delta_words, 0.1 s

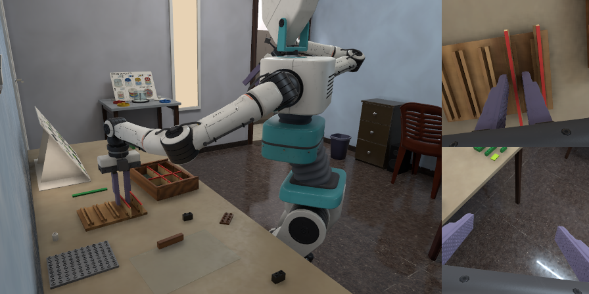R 153 176 1619, -63 73 25, 47 11 87, 128. L -333 514 1001, 0 100 0, 83 0 55, 22. Base. Camera 553, 0 30 95, 100 -1 0

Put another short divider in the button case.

R right 0 L right 0 close 22
